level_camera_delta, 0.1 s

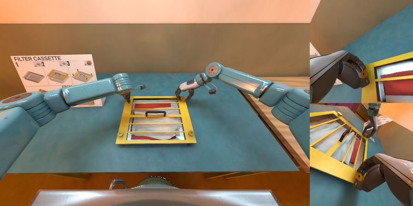R 172 462 426, 0 100 0, -96 1 26, 29, tips 15 25 124, 24 69 125, 6 68 125. L -166 462 422, 1 100 0, 49 0 -87, 30, tips 15 -24 124, 24 -68 125, 6 -69 125. Base. Head 0 50. Camera 521, 0 77 64, 100 0 0

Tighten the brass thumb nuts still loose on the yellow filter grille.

R499501499500453500499t500500500i500499500m500500500 L499501499500454501499t500500500i500500500m500500500 E499500
